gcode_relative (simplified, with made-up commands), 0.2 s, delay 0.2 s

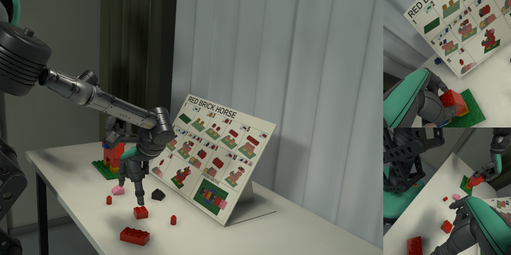R 334 -346 104, 0 1 -100, -6 100 1, 70, tips 16 -10 124, 15 105 124, 6 44 75, -10 40 66, -22 39 59. L 423 -2 117, 0 -1 -100, -100 -4 0, 15, tips 15 -25 124, 15 -65 125, 7 -45 63, -10 -43 56, -22 -42 51. Camera -11 -1219 537, 48 83 -27, 87 -49 6

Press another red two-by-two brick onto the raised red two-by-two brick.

T1 G91 G1 X1.4 Y-1.5 Z5.7 A0.0 B0.0 C-0.2 S55.1
T1 M100 (thumb) -0.6 11.7 1.0
T1 M100 (index) 0.0 -8.6 1.0
T2 G91 G1 X0.0 Y-0.2 Z6.4 A0.0 B0.0 C0.0 S1.1
T2 M100 (thumb) -1.7 18.5 5.5
T2 M100 (index) -3.0 -18.5 6.5
